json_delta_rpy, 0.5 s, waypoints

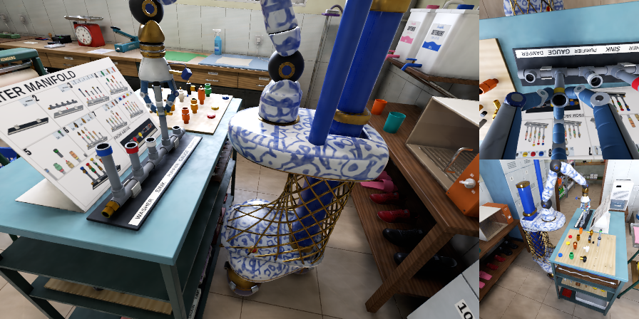R 409 178 965, 2 -1 -100, 58 82 0, 20, tips 0 -17 145, 16 9 146, -16 9 144. Base. Camera 99 754 1235, 9 -81 -58, -99 -16 6

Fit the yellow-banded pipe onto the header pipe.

{"arm": {"position": {"x": 2.0, "y": -3.1, "z": 20.7}, "rotation": {"roll": -0.1, "pitch": -0.1, "yaw": 0.0}, "grip": 0.19, "thumb": {"thumb_x": 0.0, "thumb_y": -3.8, "thumb_z": 0.4}, "index": {"index_x": 3.2, "index_y": 2.0, "index_z": 0.8}, "middle": {"middle_x": -3.3, "middle_y": 2.0, "middle_z": 0.8}}, "base": {"forward": 0.1, "left": 0.1, "turn_left": 0.0}}
